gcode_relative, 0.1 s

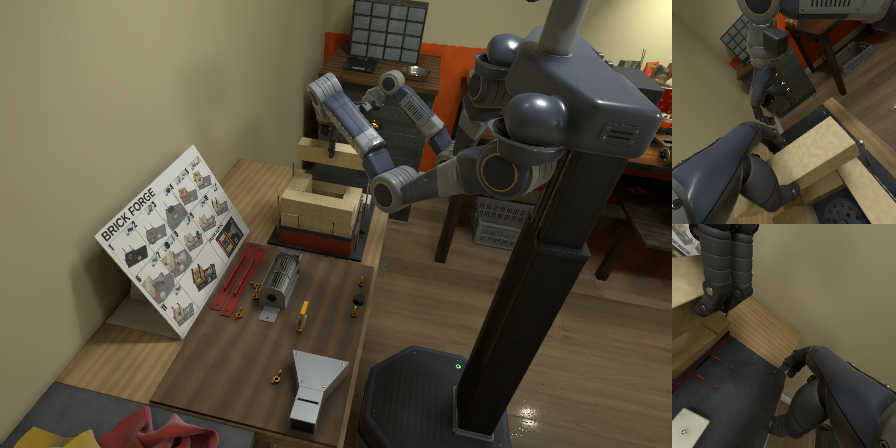R 460 -385 193, 0 0 -100, 100 0 0, 64, tips 15 7 125, 24 86 125, 6 86 125, -10 40 66, -21 39 59. L 472 -215 245, 0 0 -100, -1 100 0, 43, tips 15 -18 124, 24 -75 125, 6 -76 125, -10 -42 56, -22 -41 51. Base. Camera 276 930 832, 12 -80 -59, -98 -20 8

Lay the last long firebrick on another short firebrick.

T1 G91 G1 X0.0 Y0.0 Z0.0 A-0.4 B0.0 C0.0 S64.1
T2 G91 G1 X-0.4 Y-0.7 Z-2.8 A0.0 B0.0 C0.0 S28.0
